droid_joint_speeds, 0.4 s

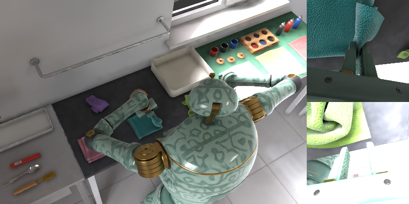R joints 30 84 -54 126 90 -82 68, 309 -386 63, 0 0 -100, -1 -100 0, 32. L joints 64 29 -79 108 92 -86 98, 404 21 84, 0 -36 -93, -1 -93 36, 8. Torso joints 348. Base. Camera -288 493 1451, 46 -32 -83, -49 -87 6

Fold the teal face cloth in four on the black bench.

[0.00, 0.00, 0.00, 0.00, 0.00, 0.00, 0.00, 0.71, -0.31, 0.33, 0.22, 0.03, -0.01, 0.47, -0.62, 0.93, 0.000, 0.000, 0.000, 0.000]
